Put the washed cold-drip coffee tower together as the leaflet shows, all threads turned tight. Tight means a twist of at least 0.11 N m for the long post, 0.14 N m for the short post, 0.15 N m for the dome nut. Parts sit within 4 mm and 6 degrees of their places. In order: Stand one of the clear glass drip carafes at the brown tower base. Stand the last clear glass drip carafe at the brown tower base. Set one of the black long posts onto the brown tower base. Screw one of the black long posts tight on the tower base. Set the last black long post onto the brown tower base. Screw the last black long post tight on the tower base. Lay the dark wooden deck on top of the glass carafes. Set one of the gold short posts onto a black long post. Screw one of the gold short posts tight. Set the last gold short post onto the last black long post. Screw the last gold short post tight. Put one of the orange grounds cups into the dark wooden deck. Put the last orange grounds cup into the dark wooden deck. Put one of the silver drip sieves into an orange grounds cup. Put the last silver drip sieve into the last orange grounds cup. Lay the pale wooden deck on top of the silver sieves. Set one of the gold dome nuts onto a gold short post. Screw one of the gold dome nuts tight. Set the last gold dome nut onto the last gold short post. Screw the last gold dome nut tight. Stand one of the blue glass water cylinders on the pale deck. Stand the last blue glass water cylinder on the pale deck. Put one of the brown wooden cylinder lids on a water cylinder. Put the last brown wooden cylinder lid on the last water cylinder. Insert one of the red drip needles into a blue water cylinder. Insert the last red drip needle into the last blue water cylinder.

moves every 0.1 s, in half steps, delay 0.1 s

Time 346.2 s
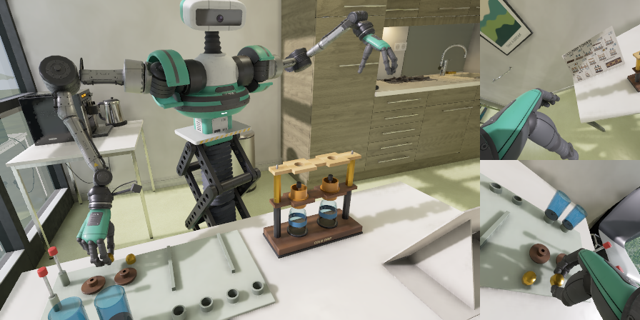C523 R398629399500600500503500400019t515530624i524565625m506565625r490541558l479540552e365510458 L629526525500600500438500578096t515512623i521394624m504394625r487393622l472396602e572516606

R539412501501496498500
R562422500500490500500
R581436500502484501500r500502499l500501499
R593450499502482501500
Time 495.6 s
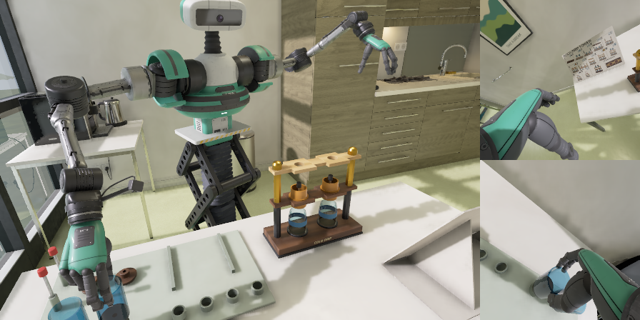C523 R427604348500600500532500405051t515514624i524580626m506580625r490542557l479541552e378524438 L629526525500600500438500578096t515512623i521394624m504394625r487393622l472396602e572516606

R527414513
R558432527500498500500
R580448537500496500500
R590458539502494501500
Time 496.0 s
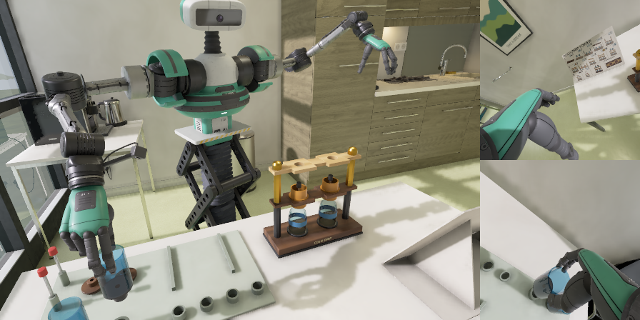C523 R434586351500600500532500405051t515514624i524580626m506580625r490542556l478541551e375520441 L629526526500600500438500578096t515512623i521394624m504394625r487393622l472396602e572516606

R592466540502494501500
R593468543500494500500
R593464543
R591464542500496500500e535502468
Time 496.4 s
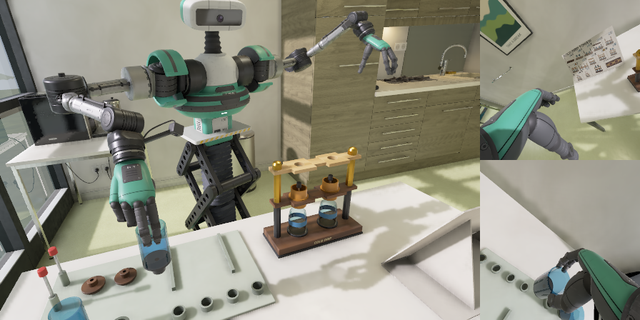C523 R454578360500600500536500407051t515514624i524580626m506580625r490542556l478541551e379522437 L629526525500600500438500578096t515512623i521394624m504394625r487393622l472396602e572516606

R591466542502494501500e540498466
R590464544501494498500
R590468548501494498500
R588466547500496500500
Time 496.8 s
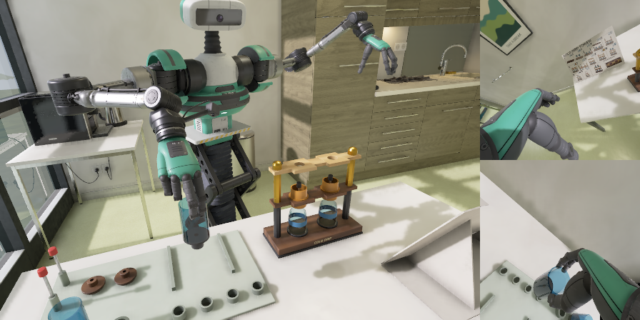C523 R474570369500600500539500408051t515514624i524580626m506580625r490542556l478541551e387522430 L629526526500600500438500578096t515512623i521394624m504394625r487393622l472396602e572516606

R588466549502496501500
R587464551500494500500
R586466553500494500500e566490471
R585466554500496500500
